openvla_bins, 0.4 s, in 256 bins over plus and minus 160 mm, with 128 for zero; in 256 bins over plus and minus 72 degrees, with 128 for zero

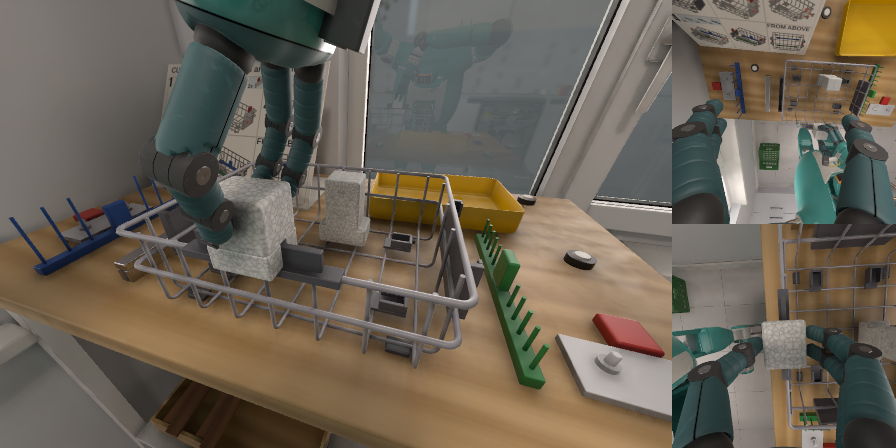R -61 -16 171, -30 78 55, 29 -48 83, 45, tips 0 -31 146, 12 31 147, -12 31 147. L -159 -366 251, 0 87 50, 96 14 -24, 126, tips 0 75 145, 12 -74 147, -12 -74 147. Base. Head 16 30. Camera 232, 0 -86 -50

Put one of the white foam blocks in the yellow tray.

128 127 127 128 128 128 44 128 137 126 128 122 127 128 122 127 128 128 128 128 128 128 255 128 128 128 128 128 128 128 128 128 128 128 128 128 128
